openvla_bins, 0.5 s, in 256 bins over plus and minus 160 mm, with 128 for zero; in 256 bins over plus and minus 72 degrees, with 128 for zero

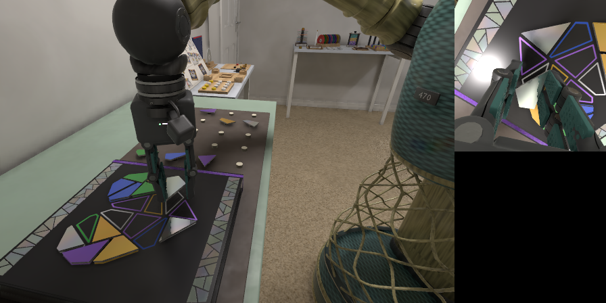R -86 51 401, 1 87 50, -98 10 -15, 33. Camera 1110, 0 -87 -50

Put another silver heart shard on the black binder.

126 134 127 129 126 127 67
